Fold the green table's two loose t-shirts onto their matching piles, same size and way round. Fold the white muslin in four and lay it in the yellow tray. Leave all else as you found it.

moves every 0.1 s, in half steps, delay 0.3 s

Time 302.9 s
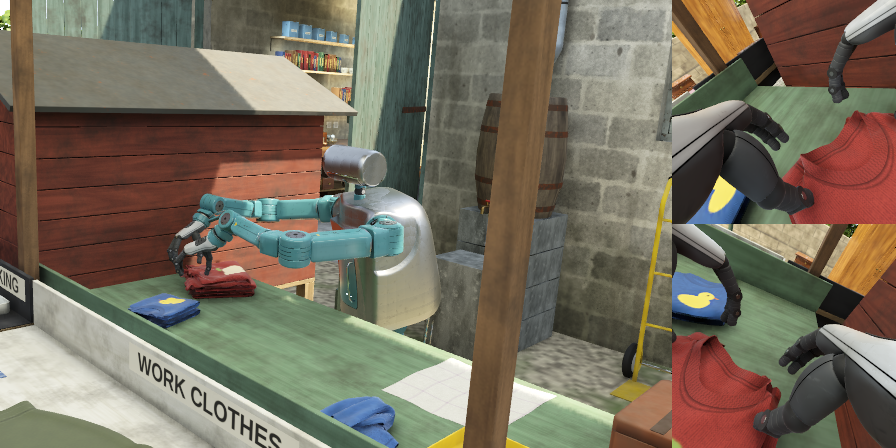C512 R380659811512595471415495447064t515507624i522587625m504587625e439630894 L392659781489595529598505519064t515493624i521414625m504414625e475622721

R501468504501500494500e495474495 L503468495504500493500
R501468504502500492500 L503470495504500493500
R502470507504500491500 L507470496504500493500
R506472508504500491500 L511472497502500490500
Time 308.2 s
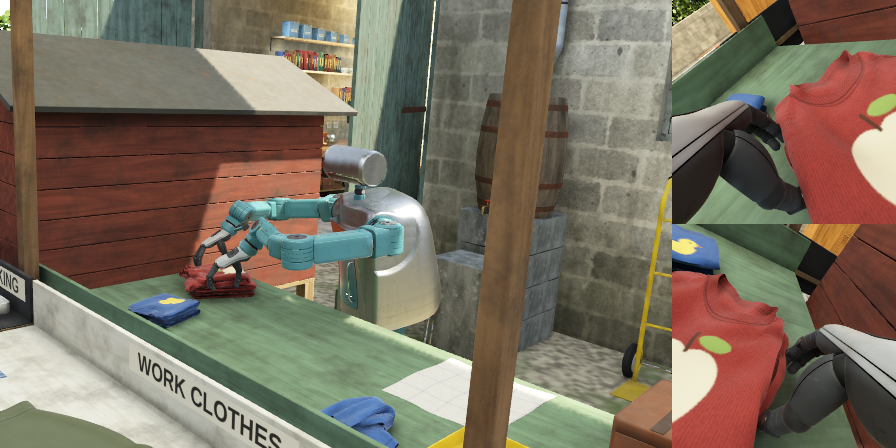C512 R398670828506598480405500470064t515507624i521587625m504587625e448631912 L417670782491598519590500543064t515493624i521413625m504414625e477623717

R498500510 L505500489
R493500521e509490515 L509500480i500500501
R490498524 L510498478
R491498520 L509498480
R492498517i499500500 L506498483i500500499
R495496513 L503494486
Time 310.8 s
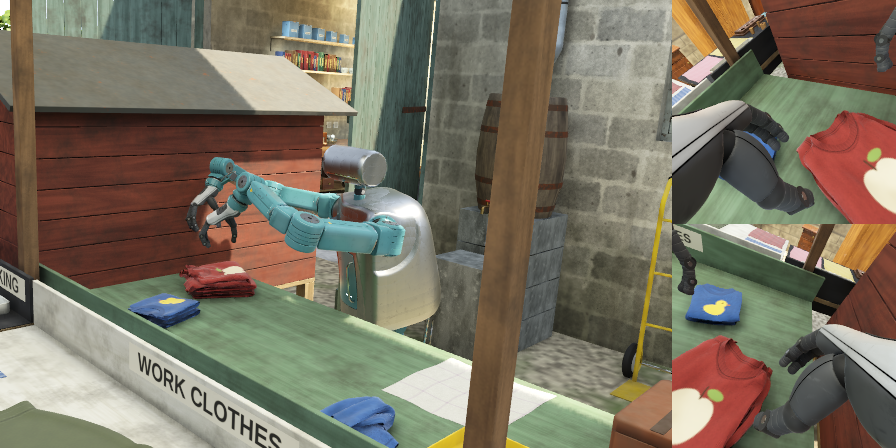C512 R393631826529593478416514448064t515507624i521586625m504587625e441614901 L413631776506593535597486521065t515493624i521413625m504414625e481607711

hold
hold
B499504502
B498511506
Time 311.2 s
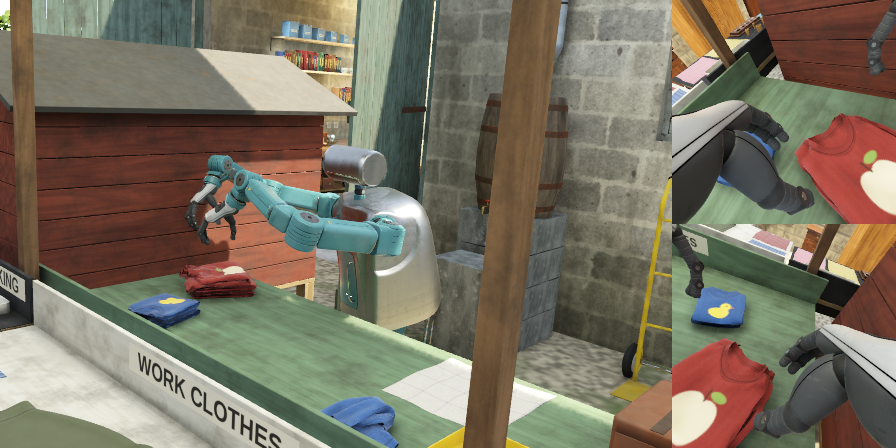C512 R393630825530593478416514447064t515507624i521586625m504587625e440613899 L413630776506593536597486519065t515493624i521413625m504414625e481607712

B497519510
B496527514
B494534517
B493540521
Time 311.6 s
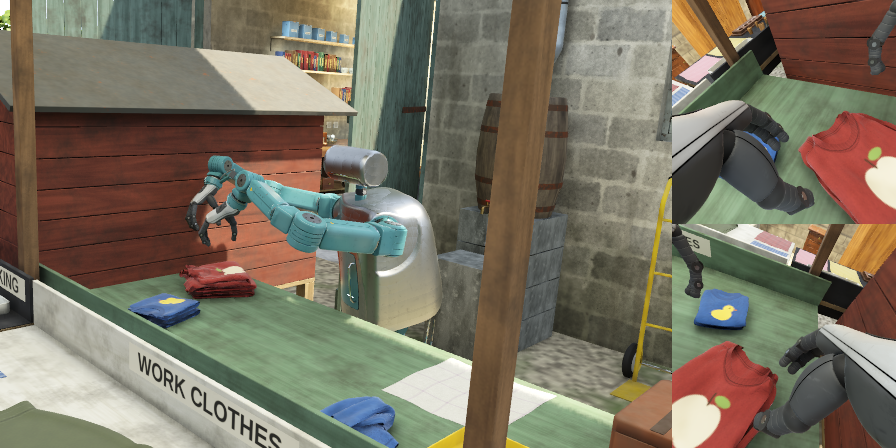C512 R395630821530593478417514446064t515507624i521586625m504587625e441614897 L415630771506593536597486520065t515493624i521413625m504414625e483607709

B492546524
B491551527
B490556529
B489560531
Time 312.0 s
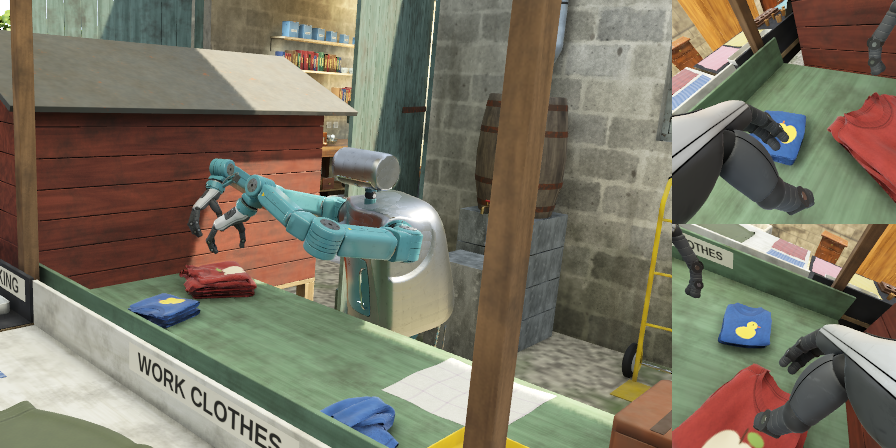C512 R402630796531593480420514442064t515507624i521586625m504587625e443614877 L425630749504593536595486526065t515493624i521413625m504414625e495607692

B488563533
B488566535
B488567536
R500500498 B487568536
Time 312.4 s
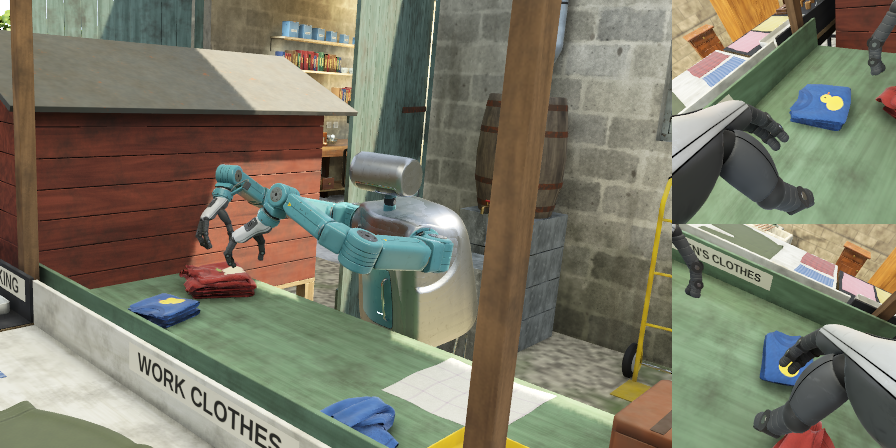C512 R417630759533593483426514434064t515507624i521586625m504587625e450614845 L444630714500593537593486535065t515493624i521413625m504414625e519607665

B487568535
B488567534
B488564534
B489561533
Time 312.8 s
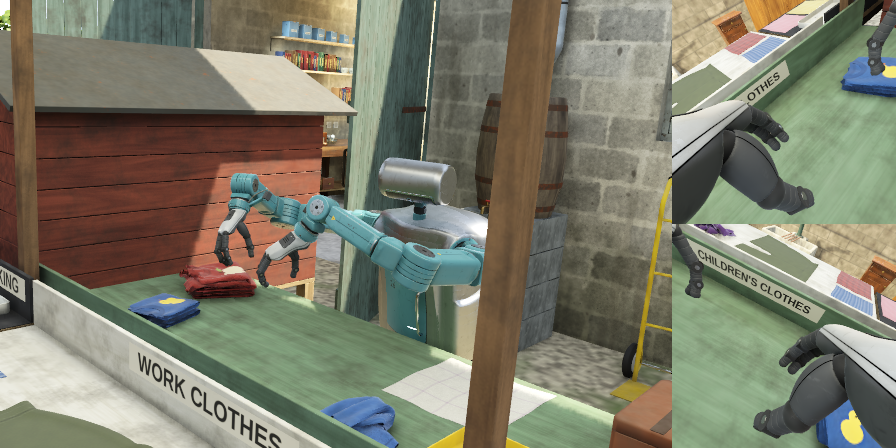C512 R439630717534593487434514426064t515507624i521586625m504587625e462614806 L471630675496593537588486545065t515493624i521413625m504414625e550607635

B490558531
B490554528
B491549525
B493543522
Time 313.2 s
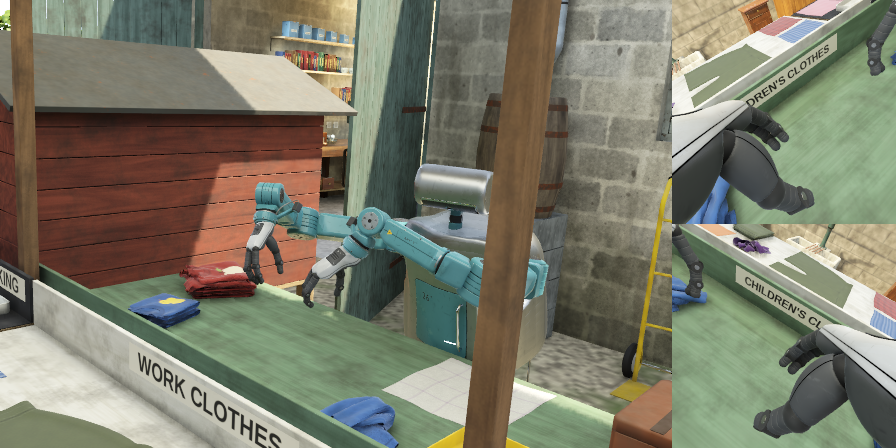C512 R464630679535593491442514420064t515507624i521586625m504587625e478614770 L500630641492593536583486554065t515493624i521413625m504414625e584607610

B494536519
B495529516
B496522512
B498515508
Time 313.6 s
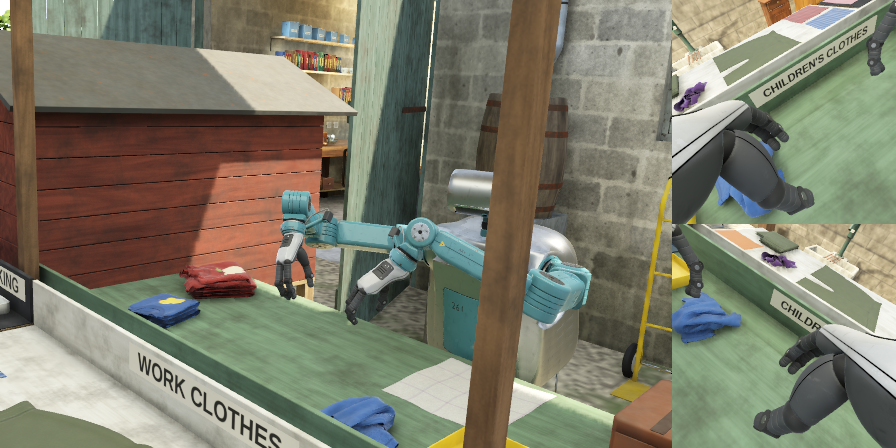C512 R485630654536593494448514416064t515507624i521586625m504587625e492613744 L524630618490593535579486560065t515493624i521413625m504414625e611607592

B499508504
hold
hold
hold
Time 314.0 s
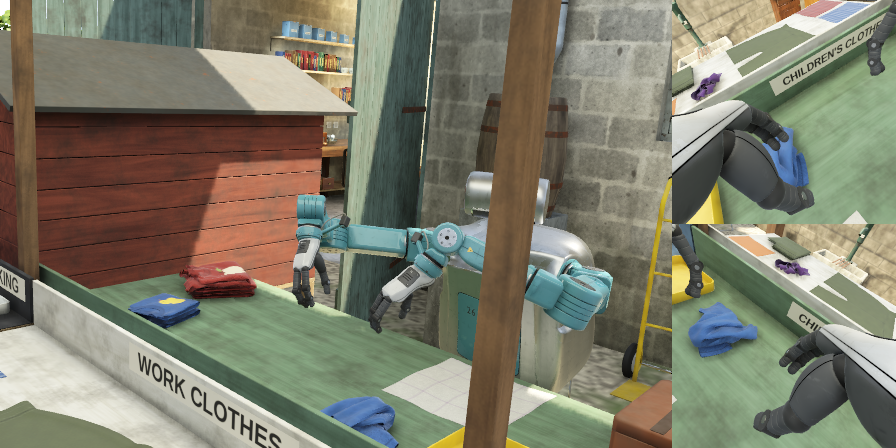C512 R494630643536593495451514414064t515507624i521586625m504587625e500613732 L534630609488593535577486563065t515493624i521413625m504414625e624607585

hold
R500500498m500499500 L501502496500502502500t500499500i500502500m500501500
R498506491499500504500 L504506476495508505500t500497500i500503500
R498512483496498507500i500499500m501500500 L509512455487514509500t501493500i500506500m500502500
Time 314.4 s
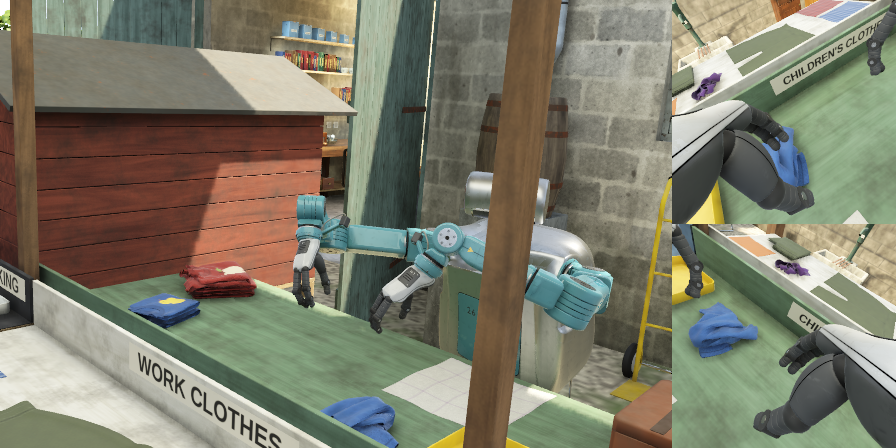C512 R494630644536593495451514414064t515507624i521586625m504587625e500614731 L534630609489593535577486563065t515493624i521413625m504414625e625607585

R499516479496498507500t500505500i500497500m500499500 L511518445485518511500t500499500i500502500m500501500
R499514479496498507500t500502500i500498500m500498500 L511518445486520513500t500495500i500504500m500503500
R497514481496498507500t500504500i500497500 L509518447486520513500t500499500i500501500
R497516479496498509500t499500500i501500500 L509520449485518513500t500497500i500502500m500501500
